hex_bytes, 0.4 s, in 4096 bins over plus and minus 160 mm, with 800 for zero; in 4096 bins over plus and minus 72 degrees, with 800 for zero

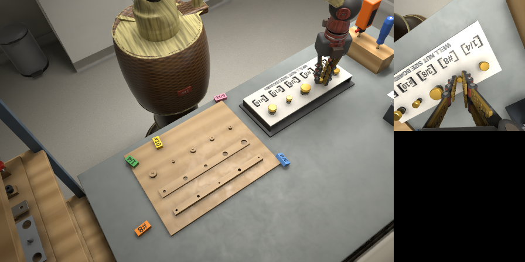R 352 822 779, -1 100 0, 100 1 7, 13. Base. Camera 891, -8 81 58, 100 9 0

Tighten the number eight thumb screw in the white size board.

7F78098007F9805D4FFFC800800800
